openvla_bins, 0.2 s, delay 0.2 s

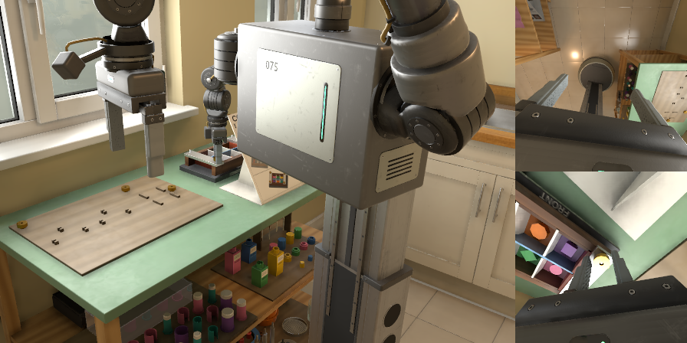R -138 -46 1700, -2 92 38, 21 38 -90, 35. L -169 -25 675, -2 92 38, -62 -31 72, 110. Base. Camera 693, 2 -92 -38

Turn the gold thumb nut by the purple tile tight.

128 129 128 130 49 95 82 128 128 128 128 128 128 255 128 128 128
